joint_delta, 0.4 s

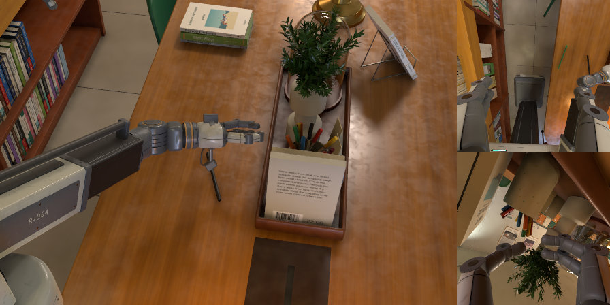R joints 17 62 167 -102 -55 -4, 627 -550 154, 33 -94 -12, 76 34 -55, 21, tips 0 -20 130, 12 19 131, -12 18 131. L joints -21 111 237 0 -111 111, 627 -47 446, 0 0 -100, 0 -100 0, 126, tips 0 75 145, 12 -74 147, -12 -74 147. Torso joints 691. Camera -270 -619 1101, 65 10 -75, 16 -99 1

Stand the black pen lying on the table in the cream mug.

R493562474871608041499t500500500i500500500m500500500
